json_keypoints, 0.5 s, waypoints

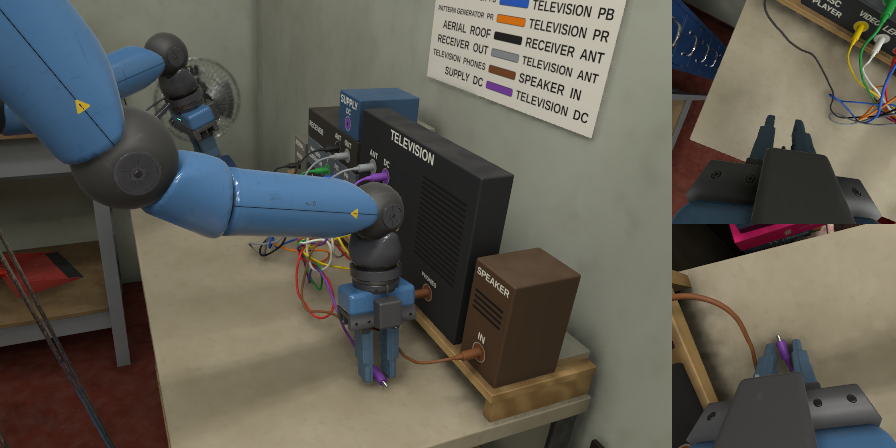R 546 -193 799, -1 -22 -98, -100 3 0, 24. L 428 338 933, 33 8 -94, 25 -97 0, 27. Base. Camera 236 -730 1308, 36 83 -43, 92 -38 5
{"right": {"points": [547.1, -166.4, 915.9, 568.4, -193.3, 798.8, 524.1, -192.1, 798.9]}, "left": {"points": [388.2, 328.1, 1045.6, 433.8, 315.7, 932.9, 422.0, 360.7, 932.8]}, "base": [0.0, 0.0, 0.000]}

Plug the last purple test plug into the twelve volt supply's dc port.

{"right": {"points": [546.7, -166.0, 917.2, 555.9, -192.7, 800.1, 535.7, -192.1, 800.1]}, "left": {"points": [388.0, 328.2, 1045.6, 433.7, 315.7, 932.9, 421.9, 360.8, 932.7]}, "base": [0.1, 0.0, 0.000]}
